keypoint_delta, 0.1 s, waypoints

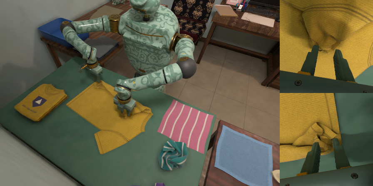R -267 730 722, 0 100 0, -82 0 57, 25. L -57 730 465, 0 100 0, 87 0 -49, 30. Base. Camera 1541, 3 77 64, 100 -3 0

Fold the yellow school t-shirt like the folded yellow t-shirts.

R506521481500499500500499500 L495521492500499499499499498 B500500500
